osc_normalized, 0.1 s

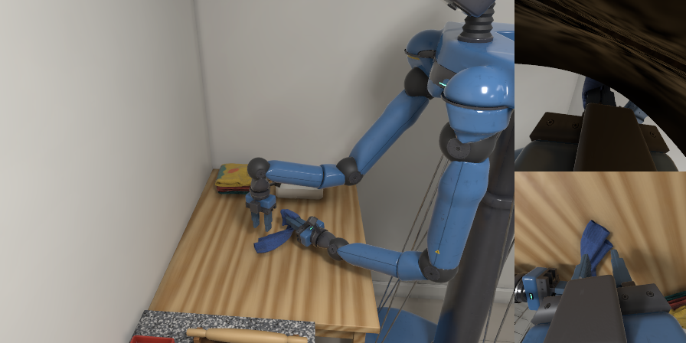R 591 -45 88, -1 1 -100, 91 -42 -2, 39. L 495 -107 72, 74 -68 1, 66 72 -20, 7. Base. Camera 422 1095 937, 13 -87 -48, -99 -13 -5

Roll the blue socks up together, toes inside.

[-0.015, -0.003, -0.025, 0.000, 0.000, 0.114, 0.18, 0.000, 0.000, 0.000, 0.000, 0.000, 0.000, 0.88, 0.000, 0.000, 0.000]
